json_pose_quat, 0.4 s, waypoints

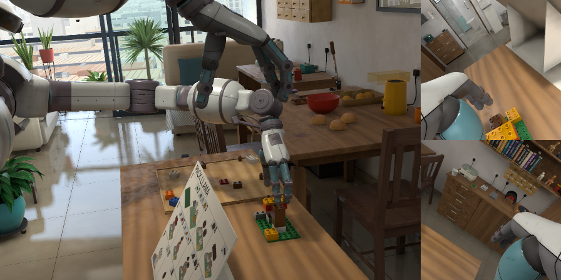R 602 -348 502, 0 0 -100, 100 0 0, 119, tips 21 -14 152, 30 130 154, 6 130 155. L 791 54 125, 0 -1 -100, 1 100 -1, 108, tips 22 5 153, 33 -122 156, 9 -124 154. Base. Camera 391 -1149 684, 17 94 -30, 98 -21 -7
{"right": {"position": [0.602, -0.348, 0.502], "rotation": [0.001, -0.707, -0.707, 0.001], "gripper": 0.119, "thumb": [0.021, -0.014, 0.152], "index": [0.030, 0.130, 0.154], "middle": [0.006, 0.130, 0.155]}, "left": {"position": [0.791, 0.054, 0.125], "rotation": [0.002, -0.004, -1.000, 0.003], "gripper": 0.108, "thumb": [0.022, 0.005, 0.153], "index": [0.033, -0.122, 0.156], "middle": [0.009, -0.124, 0.154]}, "base": [0.000, 0.000, 0.000]}

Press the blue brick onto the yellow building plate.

{"right": {"position": [0.602, -0.348, 0.503]}, "left": {"position": [0.759, 0.084, 0.137], "rotation": [0.001, 0.029, -1.000, 0.002], "gripper": 0.077, "thumb": [0.022, -0.013, 0.153], "index": [0.033, -0.109, 0.154], "middle": [0.009, -0.106, 0.154]}}
